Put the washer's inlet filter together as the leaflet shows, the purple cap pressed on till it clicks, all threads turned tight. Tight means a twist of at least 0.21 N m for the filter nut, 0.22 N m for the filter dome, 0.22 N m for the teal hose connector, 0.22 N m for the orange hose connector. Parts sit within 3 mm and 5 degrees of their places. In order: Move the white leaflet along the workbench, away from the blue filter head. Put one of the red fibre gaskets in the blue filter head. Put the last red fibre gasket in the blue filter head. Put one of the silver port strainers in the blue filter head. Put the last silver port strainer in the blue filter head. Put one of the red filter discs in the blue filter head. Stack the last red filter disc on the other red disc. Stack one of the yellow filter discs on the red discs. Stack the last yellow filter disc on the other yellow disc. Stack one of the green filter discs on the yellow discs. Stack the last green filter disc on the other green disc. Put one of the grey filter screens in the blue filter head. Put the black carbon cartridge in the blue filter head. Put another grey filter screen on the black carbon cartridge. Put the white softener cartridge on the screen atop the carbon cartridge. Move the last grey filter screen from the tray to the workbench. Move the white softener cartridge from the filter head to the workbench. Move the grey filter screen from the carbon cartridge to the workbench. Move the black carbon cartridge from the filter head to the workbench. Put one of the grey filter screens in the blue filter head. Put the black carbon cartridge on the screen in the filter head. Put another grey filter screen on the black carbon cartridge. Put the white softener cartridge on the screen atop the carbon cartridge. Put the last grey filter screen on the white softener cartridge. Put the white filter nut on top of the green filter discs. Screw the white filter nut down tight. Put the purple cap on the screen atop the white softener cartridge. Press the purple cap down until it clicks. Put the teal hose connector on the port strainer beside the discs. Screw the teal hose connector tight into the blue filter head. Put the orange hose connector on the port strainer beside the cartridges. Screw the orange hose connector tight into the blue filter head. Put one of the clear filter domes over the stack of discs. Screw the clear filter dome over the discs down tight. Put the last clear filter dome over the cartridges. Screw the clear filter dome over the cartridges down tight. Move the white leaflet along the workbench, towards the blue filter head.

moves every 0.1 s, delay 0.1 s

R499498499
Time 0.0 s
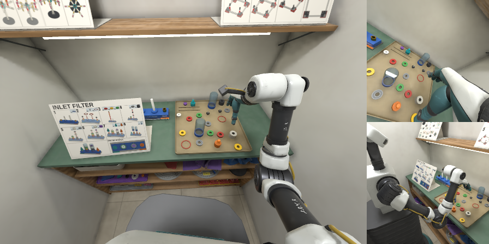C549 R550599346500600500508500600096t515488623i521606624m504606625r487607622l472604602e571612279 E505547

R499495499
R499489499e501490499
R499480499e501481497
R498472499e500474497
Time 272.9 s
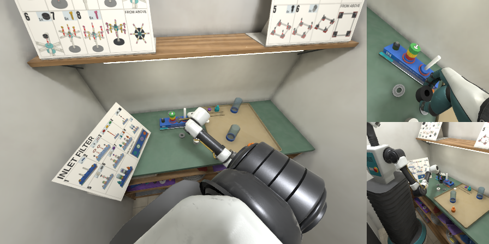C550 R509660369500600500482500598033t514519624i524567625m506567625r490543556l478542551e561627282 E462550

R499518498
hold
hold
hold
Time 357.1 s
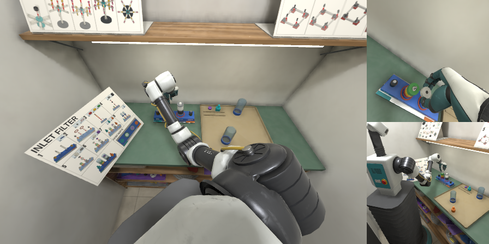C551 R474626390500600499501501600023t515527624i524564626m506566625r490542556l478541551e506618305 E462550

R495504504
hold
hold
hold
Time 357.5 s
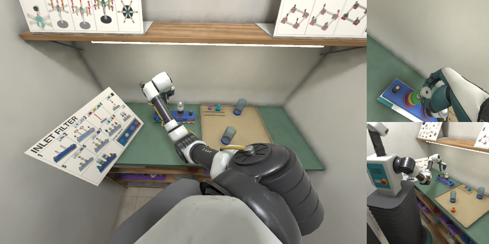C551 R470629393500600500499500600023t515527624i524564626m506566625r490542556l478541551e503617305 E462550

hold
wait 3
R501498498
hold
hold
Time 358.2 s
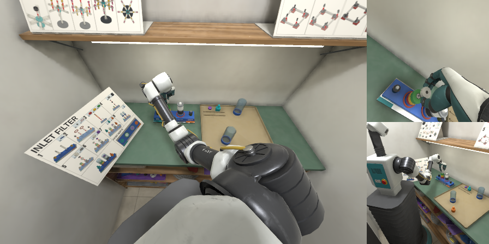C551 R471629393500600500499500600023t515527624i524564626m506566625r490542556l478541551e504617305 E462550

hold
R499500497
R498503496
R498505496
R499506497
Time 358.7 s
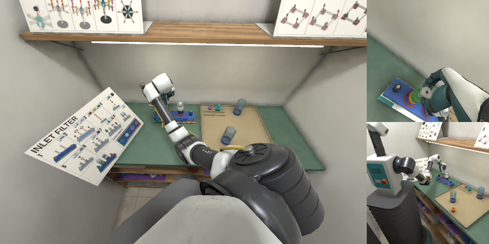C551 R470630393500600500499500600023t515527624i524564626m506566625r490542556l478541551e504617305 E462550

R500507498
R500508499
R500508499
R500507499
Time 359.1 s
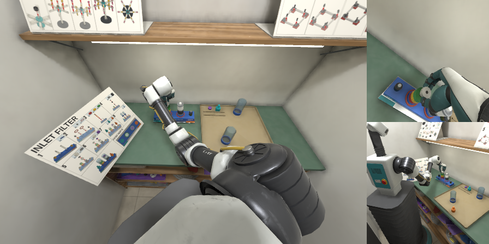C551 R470634393500600500499500600023t515527624i524564626m506566625r490542556l478541551e504618303 E462550

hold
hold
hold
R500499498500518500500t502513497i499492498m500495499r499501500
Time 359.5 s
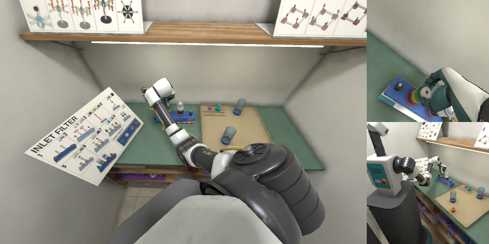C551 R470636393500600500499500600023t515527624i524564626m506566625r490542556l478541551e505619303 E462550

R500499498500537500500
R499499498500549500500m500495498
R499499498500549499500
R500499498500549499500
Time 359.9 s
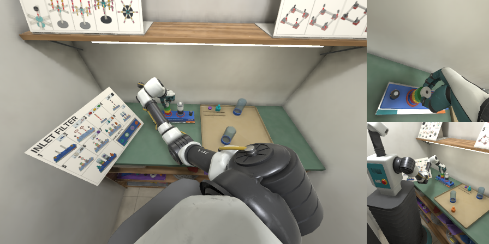C551 R470636393499600500545500589022t515528624i524564626m507566625r490543556l478541551e497615303 E462550

R500498498500549500500
R500498498500547500500
R500498498500543500500
R500498498500532500500
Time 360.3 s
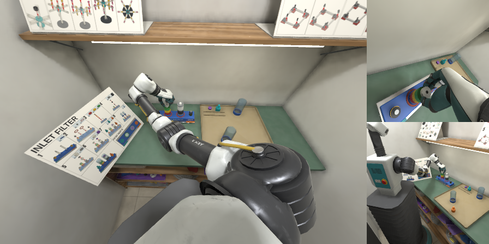C551 R470636393500600500590500544022t515528624i524564626m507566625r490543556l478541551e488602310 E462550

R500498498500517500500
hold
R500498497500501500500t503512496m499494498r500500499
hold
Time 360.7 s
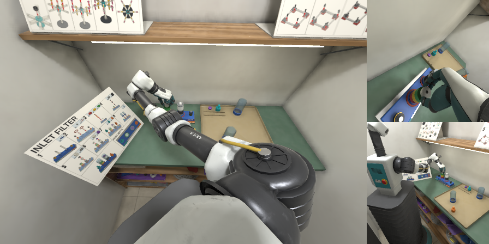C551 R471636393500600500597500523022t516528624i524564626m506566625r490543556l478541551e484592315 E462550

hold
R500498498500499500500t501509498i499493498m500496499
R500498498500497500500t500503500i500498500m500499500
R501499499500495500500t500499500i500501500m500501500
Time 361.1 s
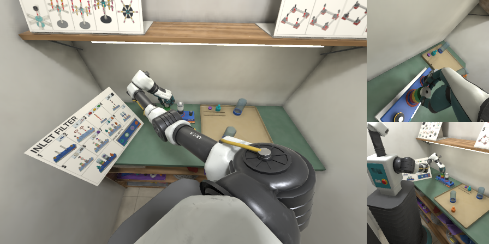C551 R471636392500600500597500524022t516528624i524564626m506565625r490543556l478541551e484592315 E462550

R501500499500491500500t500497500i500503500m500504500
R501500500500479500500t500496500i500505500m500505500
R500500500500465500500t499495500i499507500m500505500r500499504l500499502
R501499499500455500500t499497500i499505499m500502500l501498505
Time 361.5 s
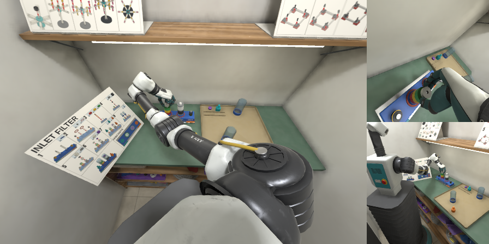C551 R471636393500600500587500549032t516523624i524570626m506571625r490542557l478541552e488601311 E462550

R501498498500449500500t499499500i499502499r500498507l500499504
R501497498500444500500
R500498498500441500500r500501503l500500502
R500498499501440500500r500500502
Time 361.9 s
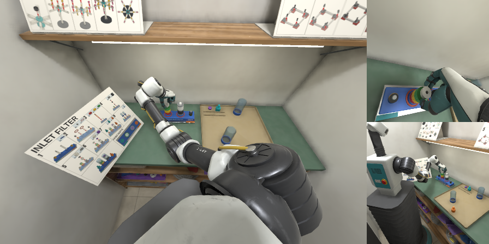C551 R471636393500600499541501591035t515522624i523572625m506571625r490540563l478540556e495613305 E462550

R500498499501440501500r500500502
R500498499500440501500l501500502
R499498499500440501500
R499498499500440501500r500499501
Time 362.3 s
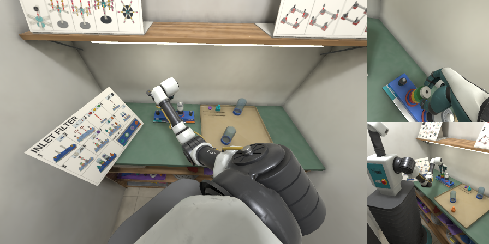C551 R471637393501600500453500588035t515522624i523572625m506571625r490541565l479540558e515619307 E462550

R499497499500440501500
R500497499499441501500l500499501
R500497499499442501500
R500497499499445501500
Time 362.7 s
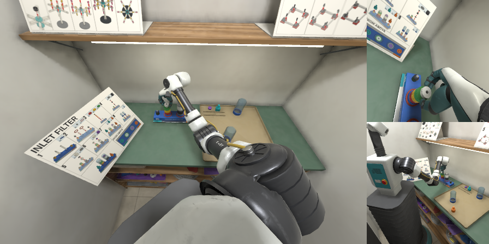C551 R470637393501600500407501537035t515522624i523572625m506571625r490540566l479539559e523614315 E462550

R500497499499451501500
R500497498499458501500
R500497498500464501500
R500497497500476500500
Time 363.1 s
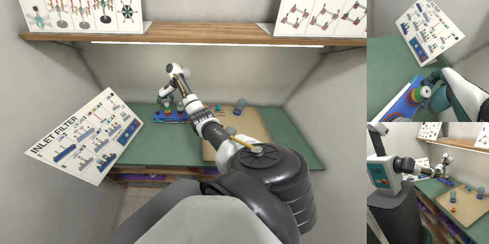C551 R470636393500600500405500469035t515522624i523572625m506571625r490540566l478539560e515595328 E462550

hold
hold
hold
hold
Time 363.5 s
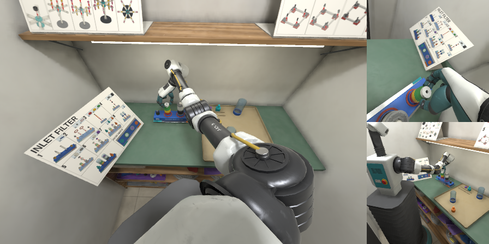C551 R471636393500600500408500460035t515522624i523572625m506571625r490540566l478539560e512592330 E462550

Rt500505500i500496500m500496500
hold
Rt500505500i500496500m500495500
Rt500504500i500496500m500495500
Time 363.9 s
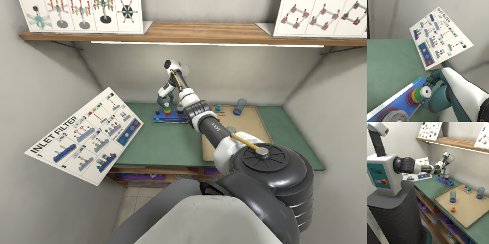C551 R471636393500600500408500460026t515526625i523568625m506567625r490540566l478539560e512592330 E462550

Rt499500500i500496500m500495500
Rt500499500i500496500m501500500
Rt500505499i500499500m500499499
Rt501512497i500498499m500497498r500501498l501501498
Rr500500497
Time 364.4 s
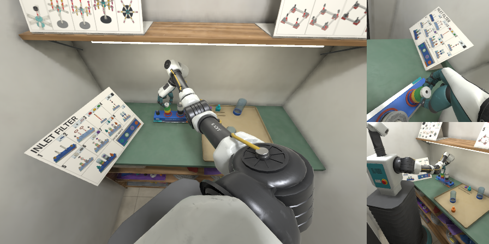C551 R471636393500600500408500461023t515527624i524566625m506565625r490540566l479539559e512592330 E462550

Rt501509498i499497499m500496499r500500497l501501497
R500498498500508500500t501509498i499496499m500495499r500500497
R500498498500521500500i499495499r500500497l500500498
R500498498501532500500t501510498r500500497l500500498
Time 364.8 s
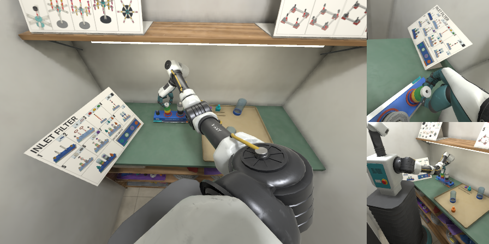C551 R471636393500600499406500467022t515528624i524566625m506565625r490540562l479540556e513593329 E462550

R500498498501538500500r500500497l500500498
R500498498500547500500t502512497m499494498r500501497l500501498
R499498498500554500500t502513497i499494499r500501497l500501498
R499498498500558500500l500501498
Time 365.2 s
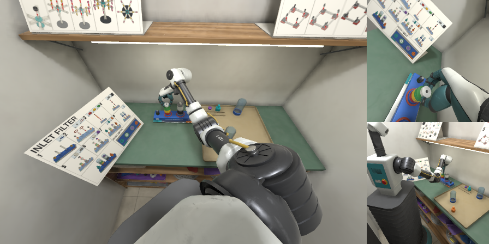C551 R471636393501600500405501532022t515529624i523566625m506565625r490541558l478541553e523611318 E462550

R499498499500560500500r500501498l500501498
R499499499500562500500
R499498499501561500500
R499498499501561499500r500502499
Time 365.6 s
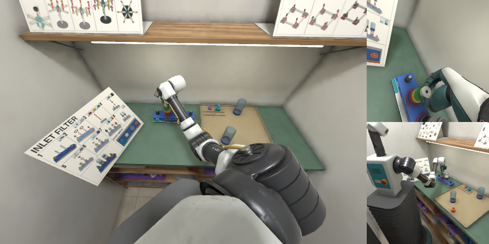C551 R471636393499600499449500586022t515528625i523565626m506564625r490541557l478542551e518619309 E462550

R499498499500561499500
R499498500500561499500
R499498500500561499500
R499498500500562498500
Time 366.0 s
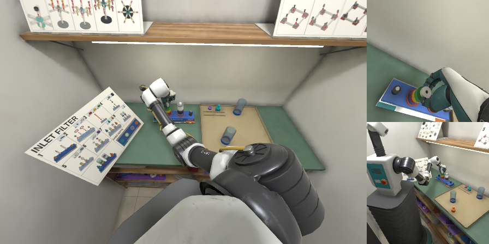C551 R471636393498600500538501593022t515528625i523565625m506564625r490543556l478542551e498615304 E462550

R499498500499560498500
R500498499499553499500
R500498499500545499500
R500498499500539499500
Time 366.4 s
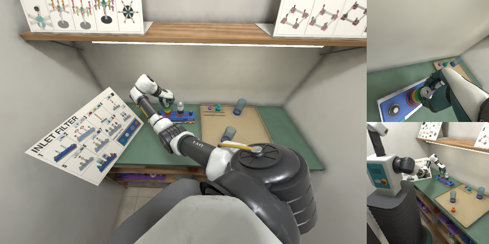C551 R471636393499600500586501551022t514528625i523565625m505564625r490543556l478542551e489604310 E462550

R500497499499526499500
R501497499t505514496
hold
hold
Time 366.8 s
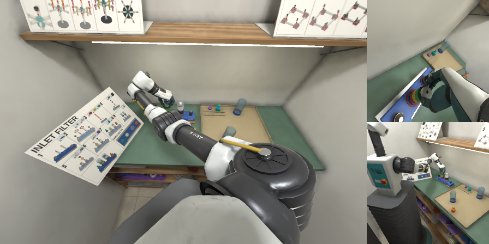C551 R471636393500600500597500523022t514528624i523565625m505564625r490543556l478542551e484592316 E462550

R501498499500499500500t503510498i500496499m500496499
R501498499500498500500t501503499i500499499m500499499
R501498499499495500500t499499500i500501500m500501500
R500498499499491500500t500497500i500503500m500504500
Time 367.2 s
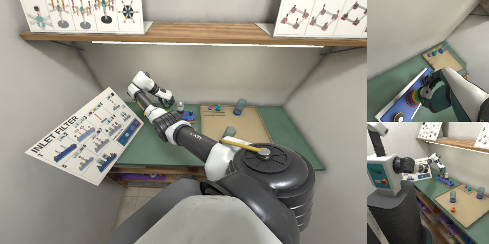C551 R471636393500600501597500525023t514527625i523565625m505564625r490543556l478542551e485592315 E462550

R500498499499478500500t500496500i500505500m500505500
R500498498500466500500t501495500i500505500m500506500r500498504l501498502
R500499497500456500500t501497500m501504500l500499503
R500498498500449500500t501499500r500498507l500498506
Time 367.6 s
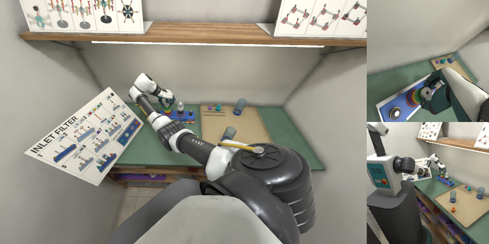C551 R471636393500600500583500555034t514522625i523571625m505570625r490542558l478541552e488601311 E462550

R500498499500443500500r500500504
R501498499501441500500r500500504l500500503
R500498498501440500500t500501500l501500502
R500498498501440500500r500500502
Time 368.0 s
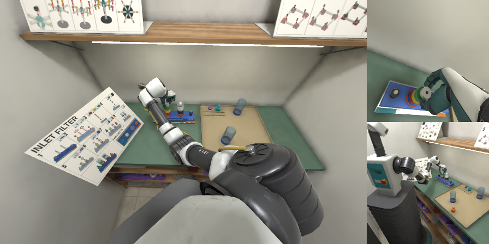C551 R471637393500600500522500597035t515522625i523571625m506572625r490541564l478540557e499616303 E462550

R499498499500440500500
R500498499500440501500r500499501l500500501
R500498499499440501500
R500497499499440501500
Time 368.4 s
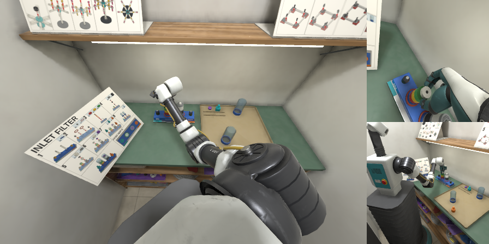C551 R471637393501600500445500583034t515522625i523571625m506572625r490540565l479539559e515620307 E462550

R499497499499440501500
R499497499500441501500
R500497499499444501500
R500497498499452501500
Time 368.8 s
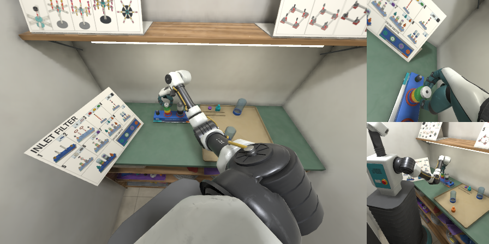C551 R470637393501600501400501509034t515522625i523571625m506572625r490540566l479539559e521607321 E462550

R500496498499459501500
R500497498499464501500
R500497498500477501500
R500497498500490500500
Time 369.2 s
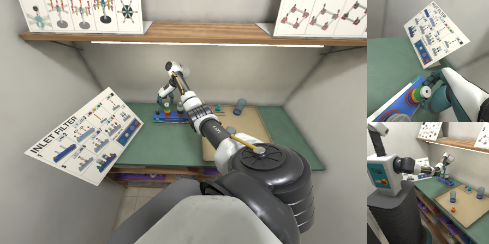C551 R471636393500600500407500462034t515522625i523571625m506572625r490540566l479539559e513593329 E462550

hold
hold
hold
hold
hold
